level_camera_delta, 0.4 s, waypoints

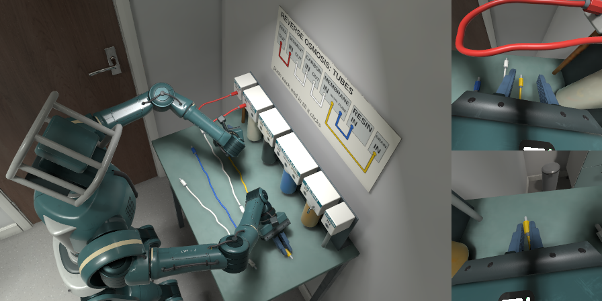R 216 1322 515, 50 57 -66, -80 0 -60, 12. L -7 1234 977, -20 56 80, 97 0 25, 45. Base. Camera 1339, 0 82 58, 100 0 0

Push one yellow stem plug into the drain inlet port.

R501493500500496500488 L500500500 B500500500
